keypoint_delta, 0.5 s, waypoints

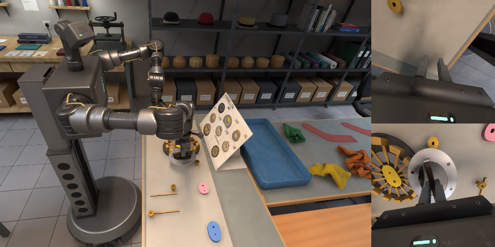R 40 802 777, 0 100 -1, 22 -1 -98, 12. L -131 819 1080, 0 100 0, -92 0 -40, 24. Base. Camera 904, 4 61 79, 100 -7 0

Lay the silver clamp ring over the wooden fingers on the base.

R496500621501500496497500505 L500500500500500500500500500 B500500500
